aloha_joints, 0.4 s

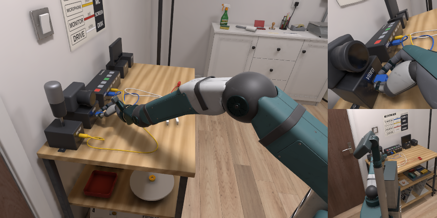R joints 88 58 71 -17 76, 123 -822 47, 61 -66 -44, -75 -66 -5, 5, tips 12 35 123, 15 65 126, 7 45 62. Torso joints 480. Base. Camera 439 -184 525, -61 -57 -55, -70 71 5
[1.538, 1.020, 1.243, -0.299, 1.319, 0.05, 0.012, 0.035, 0.123, 0.015, 0.065, 0.126, 0.007, 0.045, 0.062, 0.480, 0.000, 0.000, 0.000]

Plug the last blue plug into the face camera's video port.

[1.521, 1.052, 1.187, -0.275, 1.322, 0.00, 0.017, 0.055, 0.115, 0.019, 0.040, 0.117, 0.007, 0.045, 0.062, 0.480, 0.000, 0.000, 0.000]
